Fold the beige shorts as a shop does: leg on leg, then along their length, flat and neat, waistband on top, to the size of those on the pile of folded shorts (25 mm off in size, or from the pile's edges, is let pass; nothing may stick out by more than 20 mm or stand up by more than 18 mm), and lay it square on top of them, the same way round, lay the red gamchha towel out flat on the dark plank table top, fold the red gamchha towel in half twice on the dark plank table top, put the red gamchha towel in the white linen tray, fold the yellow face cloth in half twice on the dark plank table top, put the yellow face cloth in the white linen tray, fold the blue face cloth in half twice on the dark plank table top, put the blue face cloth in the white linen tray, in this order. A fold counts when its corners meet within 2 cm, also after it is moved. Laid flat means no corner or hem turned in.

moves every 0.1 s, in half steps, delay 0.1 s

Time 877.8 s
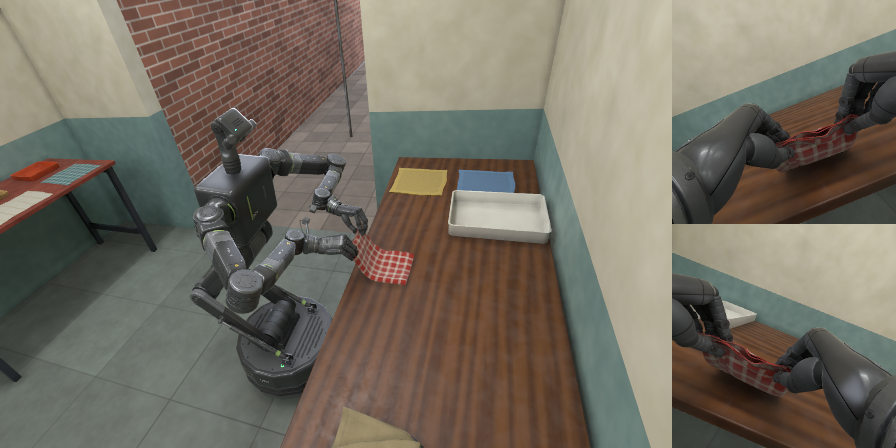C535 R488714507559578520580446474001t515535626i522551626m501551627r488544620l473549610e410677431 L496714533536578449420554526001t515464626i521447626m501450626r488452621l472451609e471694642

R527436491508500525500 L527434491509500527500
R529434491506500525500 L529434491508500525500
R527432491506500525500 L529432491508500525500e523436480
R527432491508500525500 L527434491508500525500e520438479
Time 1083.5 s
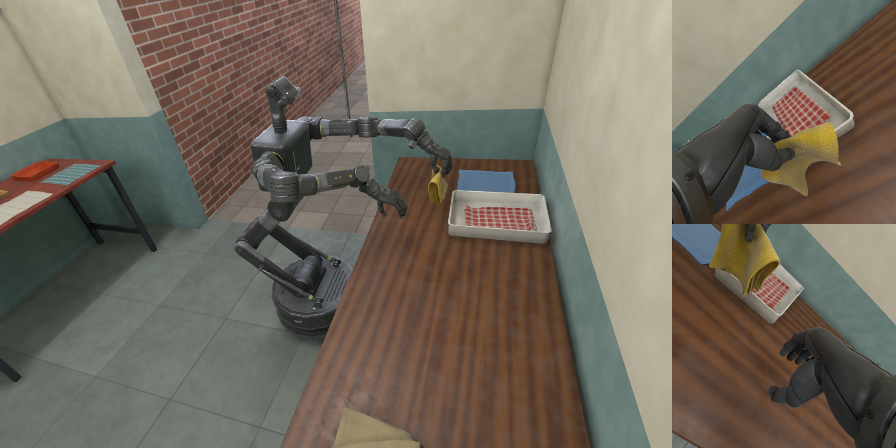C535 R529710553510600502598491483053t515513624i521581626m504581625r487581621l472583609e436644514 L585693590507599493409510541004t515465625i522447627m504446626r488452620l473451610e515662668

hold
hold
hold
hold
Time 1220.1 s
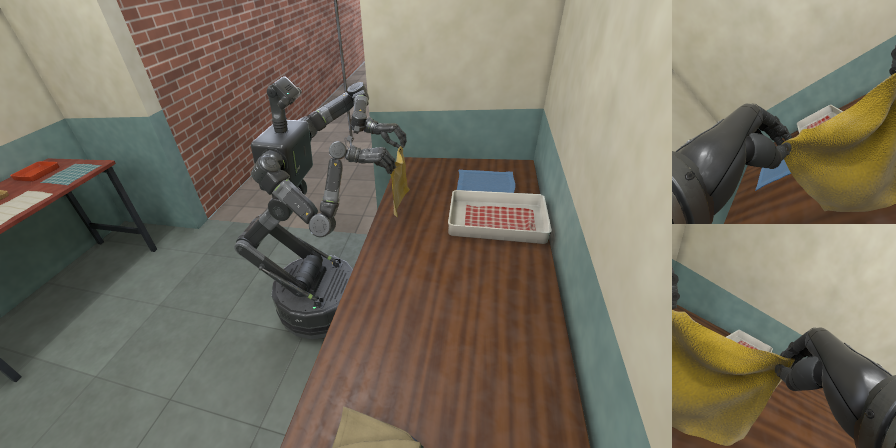C535 R531672578559581499578443475000t519547622i520560627m504551624r488548622l472551609e457712550 L547673627548581466422557526000t515455622i521439626m503440626r488448621l473446609e509640729

hold
hold
R497498499
R497498497 L496498499
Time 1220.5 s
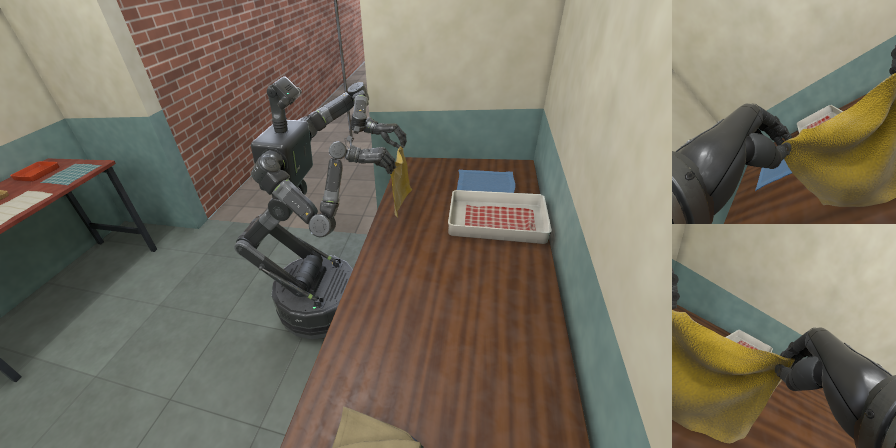C535 R531672578559581499578443475000t519547622i520560627m504551624r488548622l472551609e457712550 L547673627548581466422557526000t515455622i521439626m503440626r488448621l473446609e509640729

hold
R497498499
L497496499
hold
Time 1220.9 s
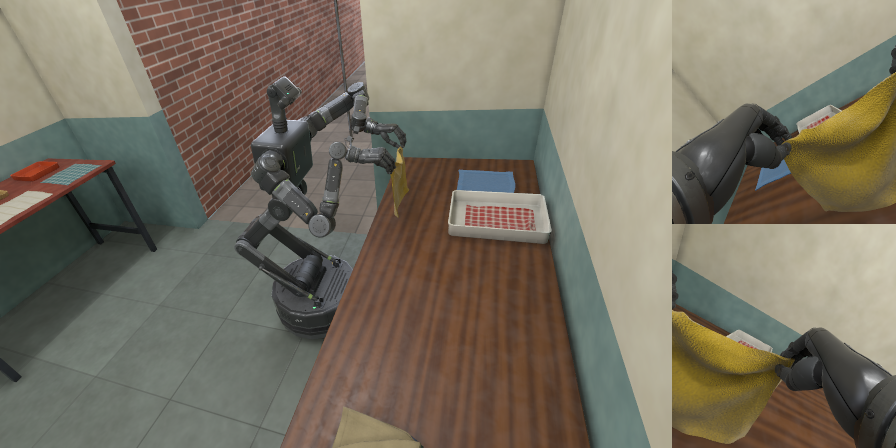C535 R531672578559581499578443475000t519547622i520560627m504551624r488548622l472551609e456713550 L547673627548581466422557526000t515455622i521439626m503440626r488448621l473446609e509640729

hold
hold
hold
R507498496 L509498497503498501500
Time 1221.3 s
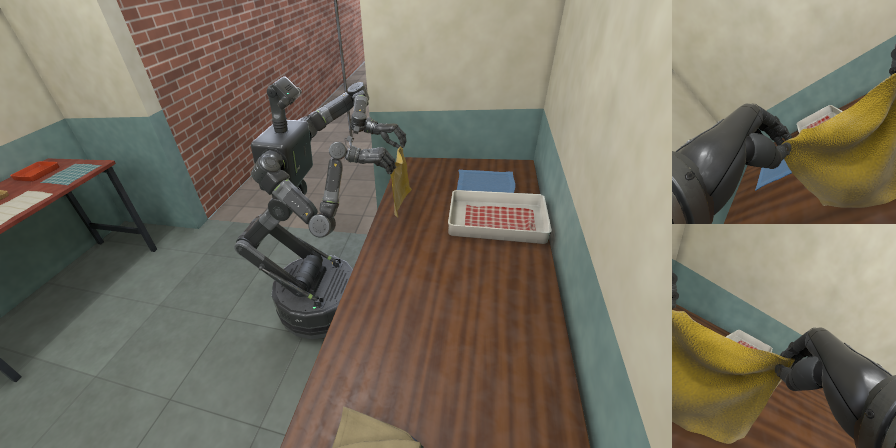C535 R531672578559581499578443475000t519547622i520560627m504551624r488548622l472551609e456713550 L547673627548581466422557526000t515455622i521439626m503440626r488448621l473446609e509640729

R520498489499502503500 L523496492504498501500
R536498482496504506500 L537496486507496502500
R547496478496504508500 L547496484507496502500
R551498477496504508500 L553496482508494504500e508484468
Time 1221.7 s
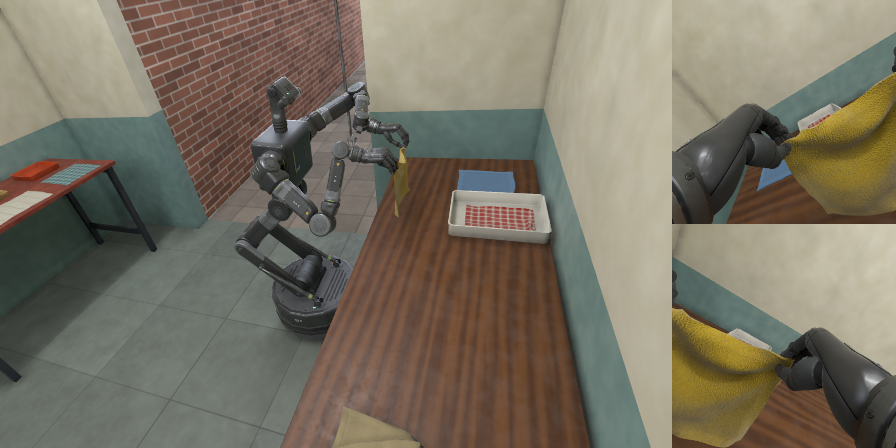C535 R535672576557582497579444475000t519547622i520560627m504551624r488548622l472551609e458711550 L551673626548582469421556526000t515455622i521439626m503440626r488448621l473446609e510640727

R551496477496504508500 L553494482508496504500
R550496479497504505500 L553494482508496504500
R550496479500502506500 L551496483506498504500
R553498481500502506500 L553498482504498505500
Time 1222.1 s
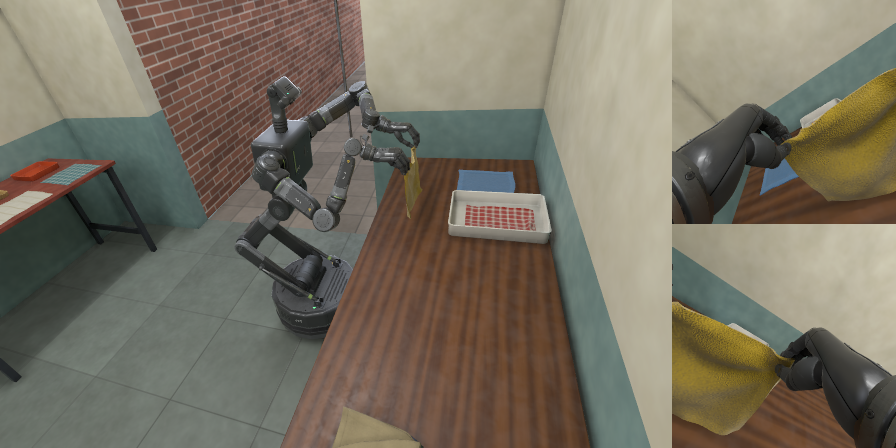C535 R546672571553585494581448474000t519547622i520560627m504551624r488548622l472551609e462706551 L562672623546585475419552527000t515455622i521439626m503440626r488448621l473446609e511637720

R554500480500502506500 L555498482502500506500
R559506481502500506500 L561504480502500506500e511502463
R563510479503500508500e518464496 L563510479503500508500e511502458
R554516480503500508500e512464485 L555516482503498508500
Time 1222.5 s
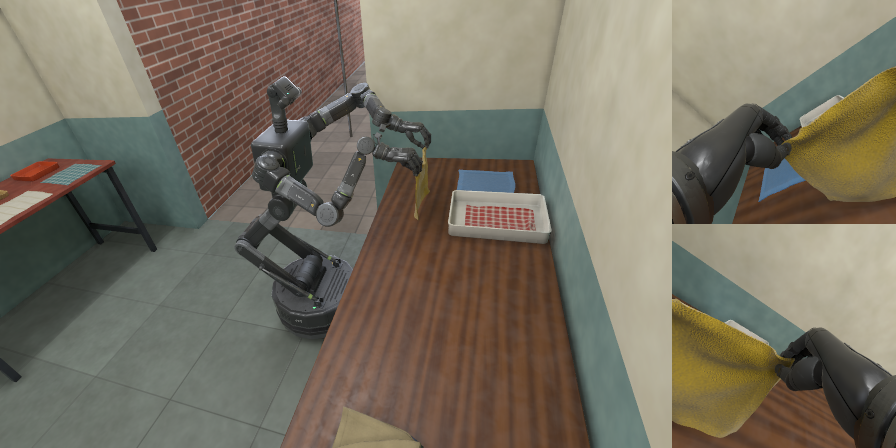C535 R557673568548587494584452473000t519547622i520560627m504551624r488548622l472551609e466701552 L574673619542588477416548527001t515455622i521439626m503440626r488448621l473446609e514638714

R542520482502500506500e506474487 L544520486
R522530491e499500496 L521530493501500502500
R504536499e489518499 L504536499
R491546503 L491548505
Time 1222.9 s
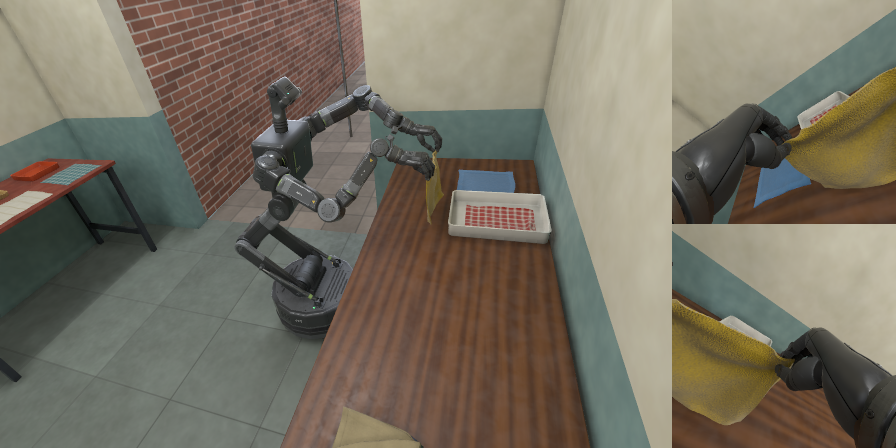C535 R566678564544590495586456473000t519547622i520560627m504551624r488548622l472551609e468696550 L583678616539590478414544528001t515455622i521439626m503440626r488448621l473446609e515640708

R485556505 L487556504
R483558506 L483558506
R480556504 L480554504
R477552506499500498500 L477550508499500498500e504522505
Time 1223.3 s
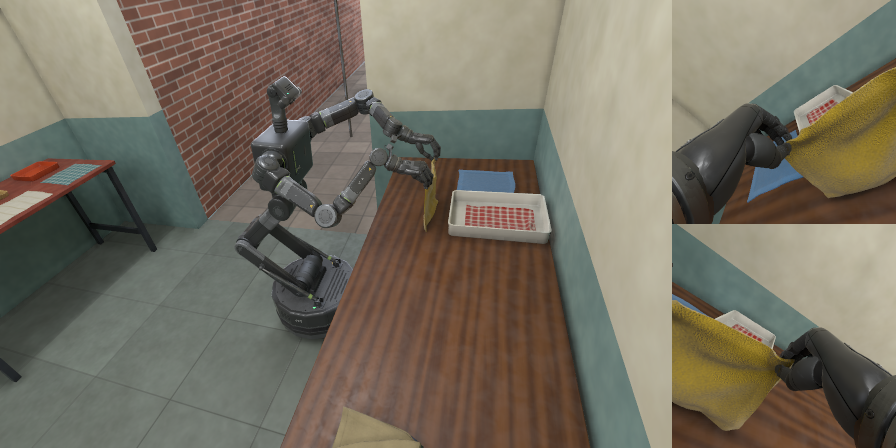C535 R564688565545589495586456473000t519547622i520560627m504551624r488548622l472551609e463704550 L581688617539589478415544528001t515455622i521439626m503440626r488448621l473446609e517646709

R472550509498500494500 L472548509498500494500
R468548511497500492500 L468550511499500492500
R464546512497500492500 L464550512497500492500
R462546513497500492500 L462548513497500491500
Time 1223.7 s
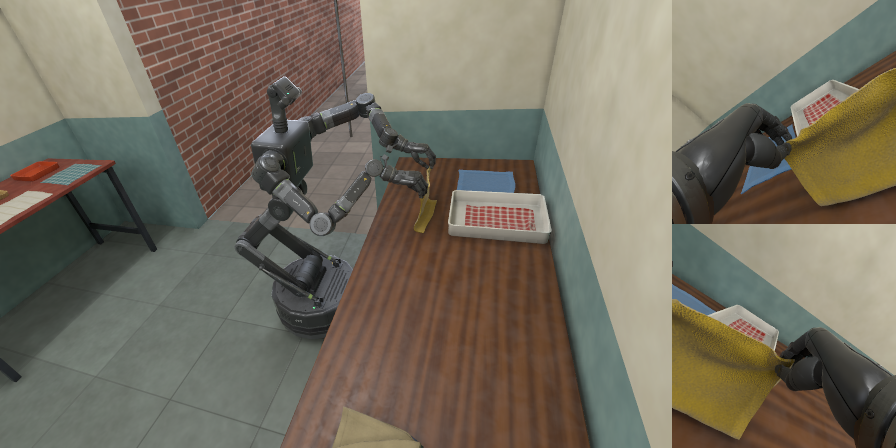C535 R560699567547588494584453473000t519547622i520560627m504551624r488548622l472551609e456712549 L576699618542588477416547528001t515455622i521439626m503440626r488448621l473446609e517651712

R461546511497500491500 L462544513497500491500
R459544511497500491500 L459542511497500491500e501532508
R459542511497500491500e446536497 L460540513497500491500e501530508
R460540513497500491500e445534499 L458540512497500491500e499534509
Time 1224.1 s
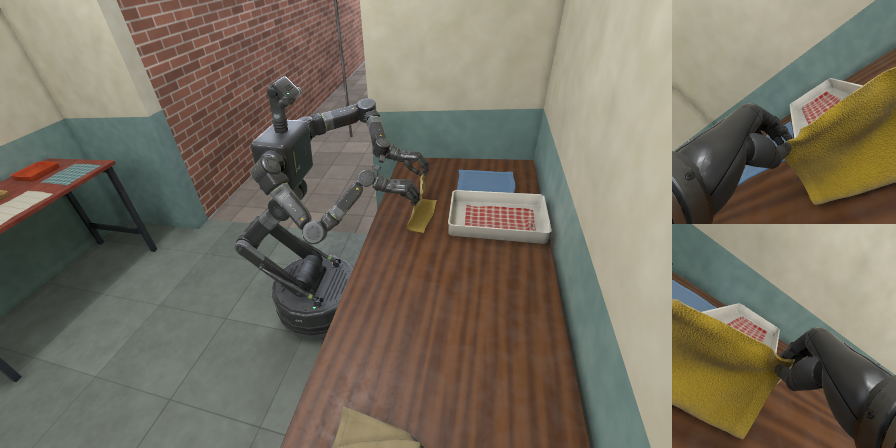C535 R553708569553585493581447474000t519547622i520560627m504551624r488548622l472551609e446721549 L569708620547585476419552526000t515455622i521439626m503440626r488448621l473446609e517658715

R458538514496500489500e444534502 L458540514496500489500e498536507
R454540515496500489500e441536505 L456540514496500489500
R454540513496502489500e437536506 L454538515496500489500
R454536513496502487500 L452536514496500487500
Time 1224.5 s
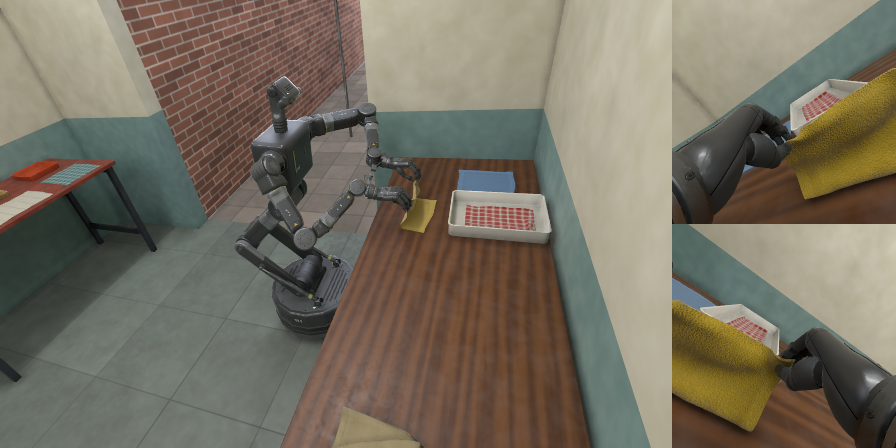C535 R545716571559580491577441476000t519547622i520560627m504551624r488548622l472551609e435728549 L562716623553581473423559525000t515455622i521439626m503440626r488448621l473446609e517665717

R453536516496500487500 L453536516496500487500
R453534516496500487500 L453536516496500487500m501512494
R453534516495500485500 L453534516497500484500
R450532514494500483500 L450534514495498485500e496542493
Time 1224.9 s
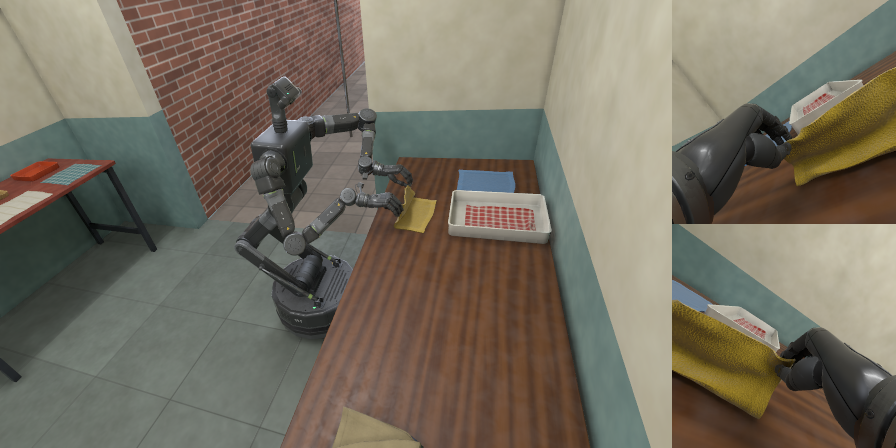C535 R536723574565575488571434477000t519547622i520560627m504551624r488548622l472551609e422734552 L553723626560575471429566523000t515455622i521439626m503440626r488448621l473446609e516673718

R450532514494500483500 L448532515494500483500i498523491e495540491
R450532514494500483500 L450530514494500483500e493542492
R449530517496500482500 L451530516494500481500e491546492
R449528517494500481500 L451530516494500481500t507474486
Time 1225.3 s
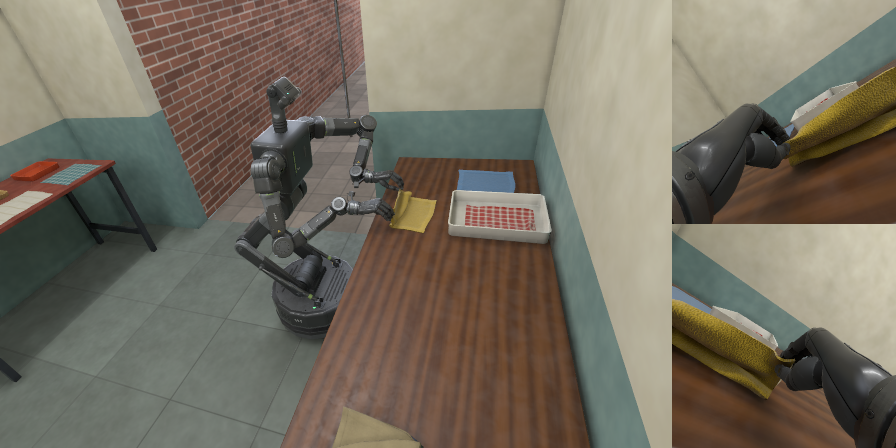C535 R527730577574566486563425480000t519547622i520560627m504551624r488548622l472551609e407739557 L543729629568566469437575521000t512454622i516438626m503440626r488448621l473446609e515682717

R451528516494500481500 L449530517494500481500e482558496
R453530516493500479500e424508563 L450528514494500481500e476566504
R452528514493500479500 L453528516494500481500e469568508
R452530514494500481500 L454528515493500479500e465568509
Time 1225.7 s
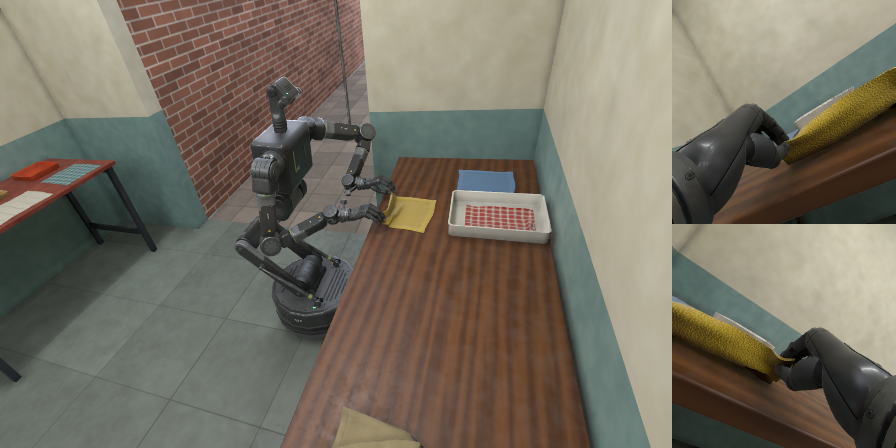C535 R517735580582555483553417483000t519547622i520560627m504551624r488548622l472551609e391742568 L534735632576556466447583517000t512454622i515438626m503440626r488448621l473446609e512692716

R454528515494502481500 L454526515493500479500e463566510
R458526514493502479500 L458526514493500479500e461562509
R462526513493500479500 L462528513494500481500e460556507
R469522508494498483500 L469524508494500483500e466544505
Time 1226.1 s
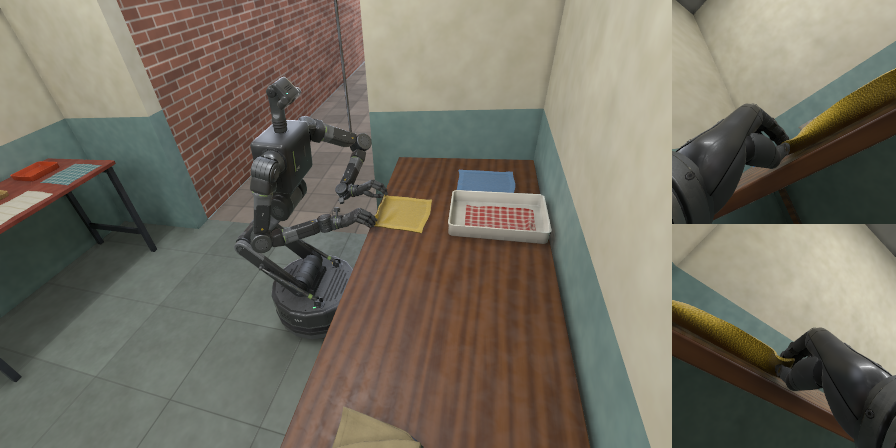C535 R508740583588543480541410486000t519547622i520560627m504551624r488548622l472551609e381741572 L525740635583543464459590513000t512454621i515438626m503440626r488448621l473446609e505705718

R479516507496498487500 L477518506496500489500e475534502
R489506504497500492500m500494497 L489508504498500494500i504525490e488518502
R496502501 Le494506500
hold
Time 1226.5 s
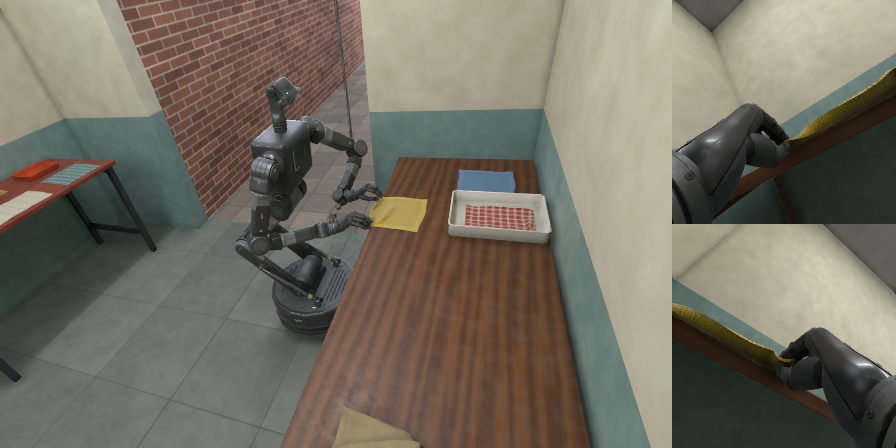C535 R504743585592534480532406490000t519547622i520560627m504551624r488548622l472551609e380739566 L520743636586535463467594511000t512454621i515438626m503440626r488448621l473446609e499712719

L502500499
hold
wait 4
L504500499
hold
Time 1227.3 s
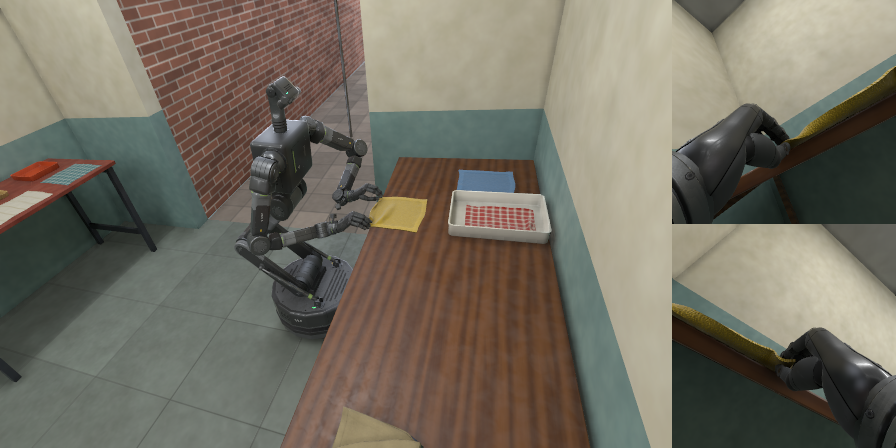C535 R504743585592534480532406490000t519547622i520560627m503551624r488548622l472551609e380739566 L520743636586535463467594511000t513454621i516438626m503440626r488448621l473446609e499712719

hold
hold
hold
Rt500523487i499476490m501495497 L500498500501498497500t506476488i504524491m502511495
R500498500500502500500t498512495i500484494m501499499r500504500l500503500 Lt504488495i504517494m502507497r500497500l499497500e492510507
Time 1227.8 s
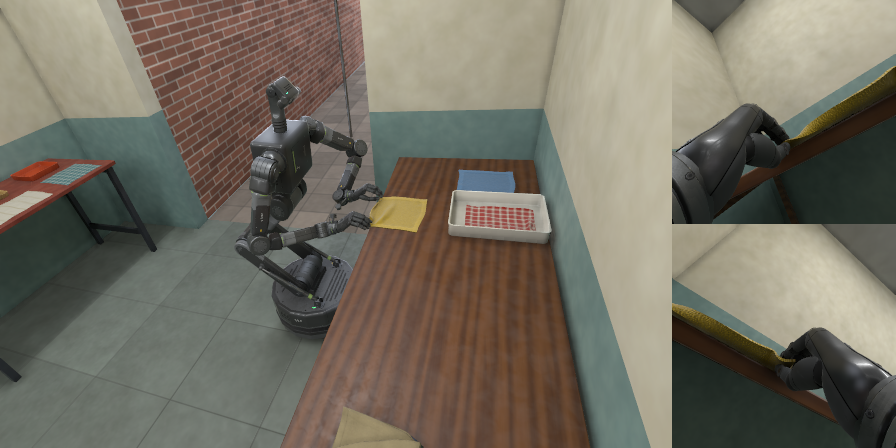C535 R503743585592534480532406490000t519547622i521560627m503551624r488548622l472551609e380739566 L521743636586535463467594511000t513454621i516438627m503440626r488448621l473446609e499712719

R498498501t495495501i499495498m501506501r500507500l499508500 L498496501502498499500t501505501i502507498m501503499r500494500l499494500
R497496503498504501500t494490502i497497498r500508500l500506500 L497496503500496500500t499511503i499503499m500502499r500494500l500494500e485512511
R497494503498504501500t494483502i499502498m500511501r500508500l500508500 L497494503t500516503i500499499m500497499r500492500l500493500e484512509
R496496501t496489502i499500499m500505501r500504500l501504500 L497498503502496499500t500511502i500500499m500499499r500497500l500497500e482514510
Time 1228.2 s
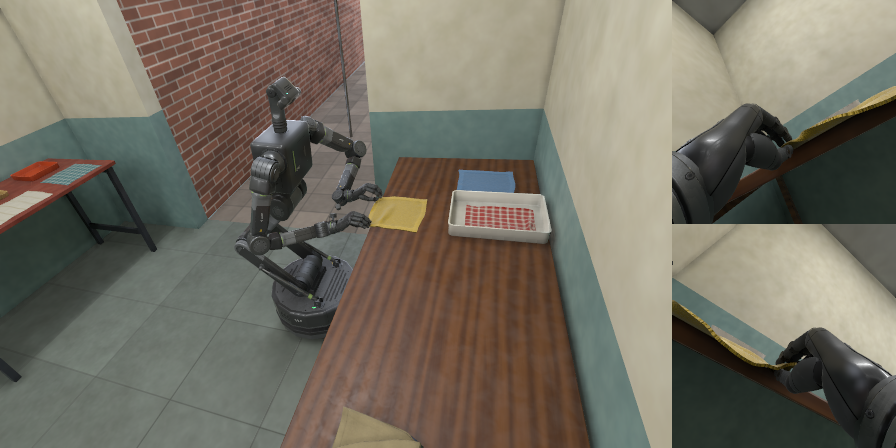C535 R503743585591534478533406490003t516540623i521557626m504556625r488556621l472557609e380739567 L520743637587534465468594510005t515462624i521441626m504441626r488442621l473440609e498714720

R496498501500502500500t499491501i500506500m500507501r500508500l500507500 L499498503502498499500t500509500i500494500m500494500r500494500l500493500e487510511
Rt500498500i500503500m500502500r500505500l500505500 L499498503t500501500i500498500m500499500r500498500l500498500e488508508
R499498503t501494500i500509500m500507500r500509500l500509500 Lt500504499i500493500m500494500r500494500l500493500e492506507
Rt501500500i500502500m500501500r500502500l500503500 L498500501t500501500i500498500m500498500r500498500l500498500
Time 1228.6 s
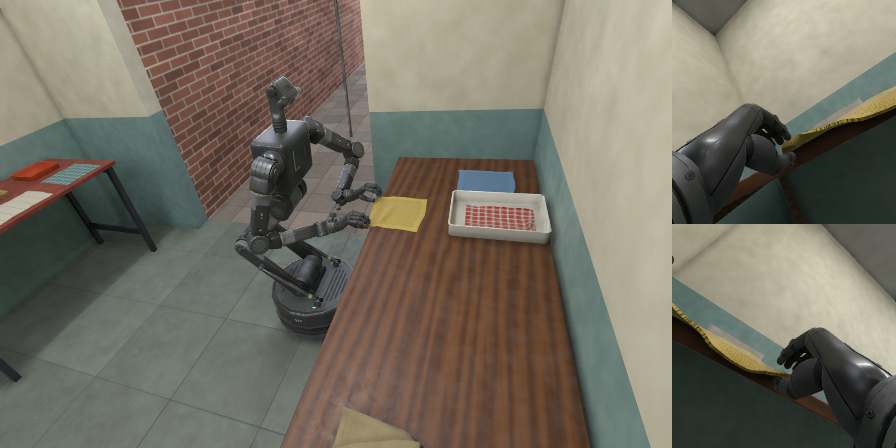C535 R502743585591534477533406489019t514529625i521563625m504564625r488564621l472565609e379739568 L520743637588534466468594511019t515471625i521437626m504437625r488436621l472434609e495716723

R501502502t501495500i500506500m500506500r500506500l500506500 L500502500t500506500i500493500m500493500r500493500l500493500
R501504502t500498500i500502500m500502500r500502500l500502500 L500504500t500502500i500498500m500498500r500498500l500498500
R501506502t500493500i500507500m500507500r500507500l500507500 L501506502t500506500i500493500m500493500r500493500l500493500
R501506502t500498500i500501500m500501500r500501500l500501500 L501506502t500502500i500499500m500498500r500498500l500499500
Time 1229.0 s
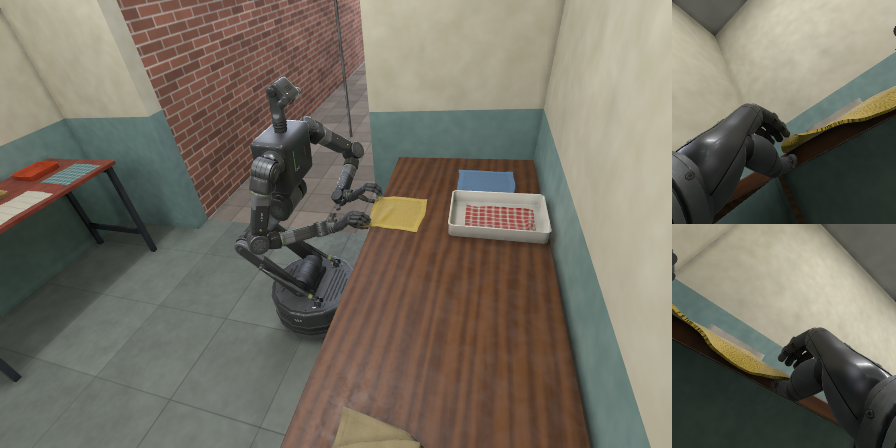C535 R502743586591534477532406489029t515525625i521569625m504569625r488569621l472571609e379739569 L520743638588534466468594511029t515475624i521431625m504431625r488431621l473428609e494716723

R501508502t500494500i500506500m500506500r500506500l500506500 L501508502t500506500i500494500m500494500r500494500l500494500
R501508502t500498500i500502500m500502500r500501500l500502500 L500508500t500502500i500499500m500499500r500499500l500499500
R501508502t500493500i500507500m500507500r500507500l500507500 L500508500t500507500i500493500m500494500r500494500l500494500
R502506499t500492500i500507500m500507500r500507500l500507500 L500506500t500507500i500493500m500493500r500493500l500494500
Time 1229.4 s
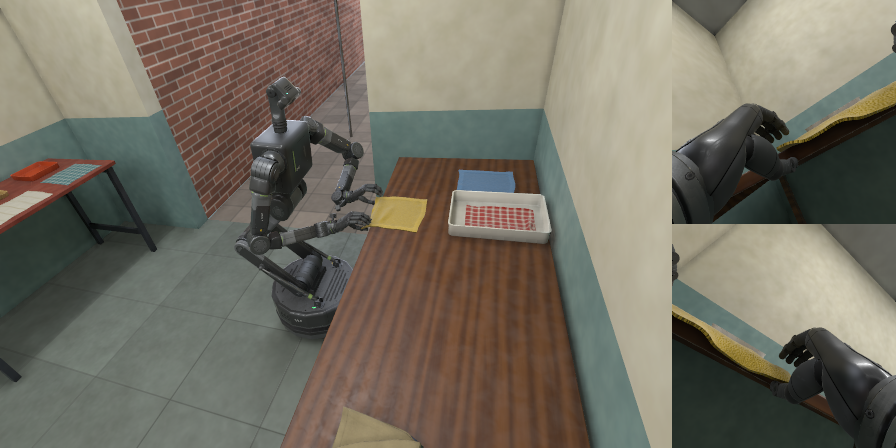C535 R502745586591534477532406489039t515520625i521574625m504574626r488574622l472576609e379740569 L519745638588534466468594511039t515480624i521426626m504426625r488426622l473424609e494717723

Ll500494500
hold
R500500500
hold
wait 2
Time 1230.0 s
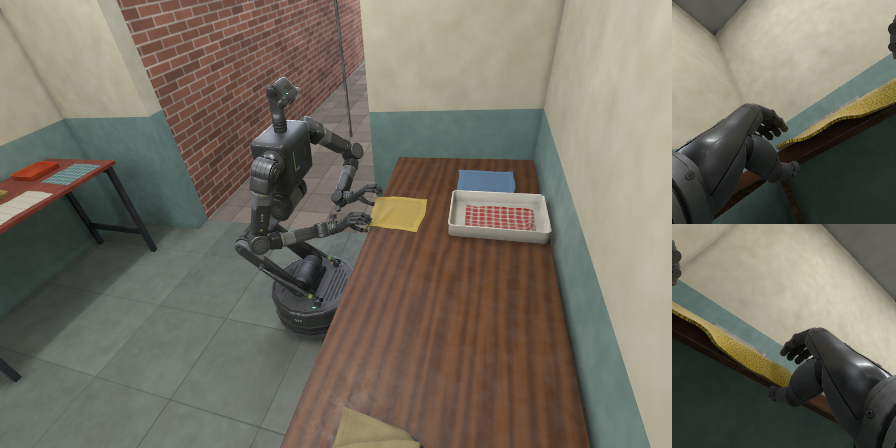C535 R502746586591534477532406489053t515513625i521581625m504581626r488581622l472583610e380740569 L519745638588534466468594511052t515487624i521419626m504419625r488419622l473417609e493717723

hold
R502500499
R504500499
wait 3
R508502497500502500500t500501500i500499500m500499500r500499500l500499500 L504500499i500501500m500501500r500501500l500501500
R514504498t500503500i500497500m500497500r500497500l500498500 L508498497t500498500i500503500m500503500r500503500l500502500
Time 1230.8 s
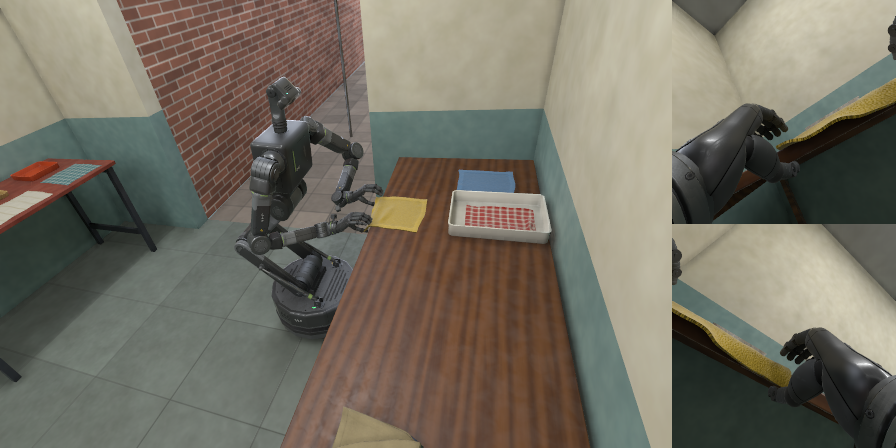C535 R503746586591534477532406489053t515513625i521581625m504581626r488581622l472583610e380740569 L519745638588534466468594511052t515487624i521419626m504419625r488419622l473417609e493717723

R516500497t501507499i500498500m500498499r500494500l500494500 L509494497t501494500i500502500m500501500l500503500
R511490496t500503500i500498500m500498500r500498500l500499500 L509490497t501488499i500504500m500502500r500504500l500504500
R506484498t500504500i500498500m500498500r500496500l500496500e497500509 L508488497t500499500i500501500m500501500
R500482500t501511498i500493499m500496499r500496500l501495500 L504488499t500492498i500506499m500505499r500504500l500504500
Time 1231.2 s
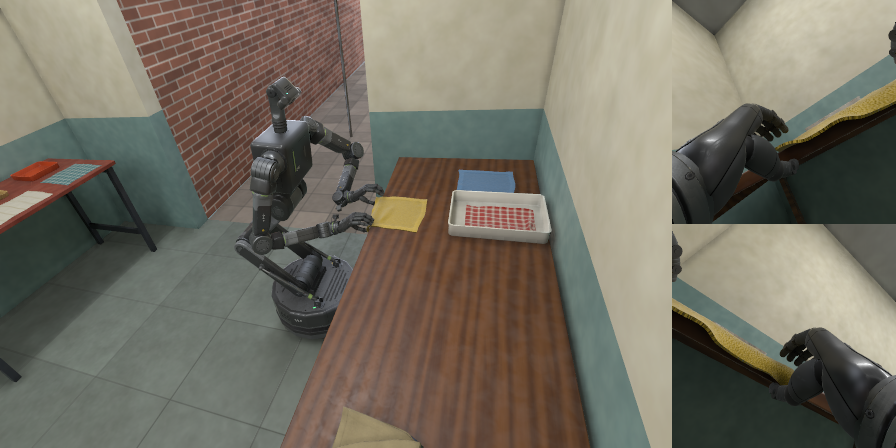C535 R505746586591534476532406489046t515518624i521578625m504578625r488577622l472579610e382741569 L521745638588534466468594511044t515481624i521422626m504421625r488422622l473420609e494717723

R498488501t500502500i500496500m500496500r500498500l501497500 Lt500501500i500503500m500502500r500502500l500501500
R496492499t500506499i500496500m500497500r500496500l500496500 L500496500t500498500i500502500r500504500l500503500
R496494499t499498501i500500501m500499501r500499500l500499500 Lt501489498i500506499m500503499l500503500
R494496502t500501500i500497500m500496500r500497500l500497500 L499496498t500498501i500504500m500505500r500504500l500504500
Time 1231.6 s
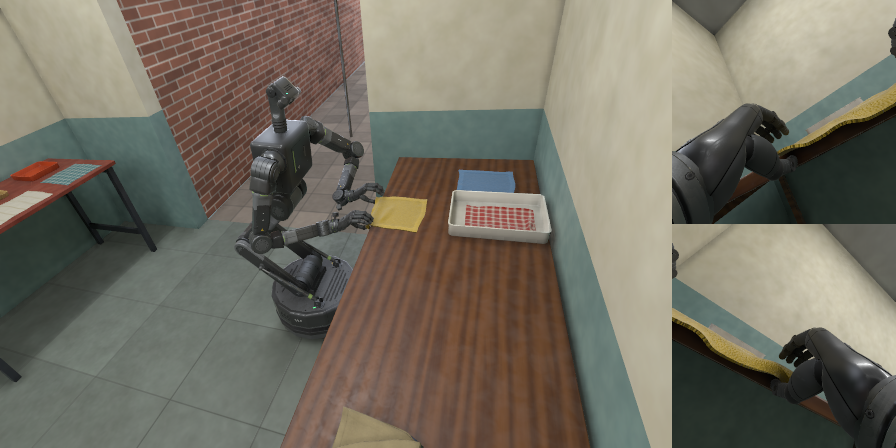C535 R505743586591534476532406489036t515523624i521573625m504574625r488573622l473575610e381740571 L521743638588534466468594511037t515478624i521426625m504424625r488426622l473423609e494716723

R494498502t500506499i500496499m500497499r500496500l500496500 L497498499
R494498502t500500501i500498500m500498500r500498500l500499500 L498498501t499503502i500502501m500504501r500504500l500504500
R494498502t500499500r500496500l500497500 Lt500499500i500501500m500500501r500504500l500504500
Rt501507499i500495500m500497500r500496500l500496500 L498498501t501490498i500505499m500502500r500505500l500506500
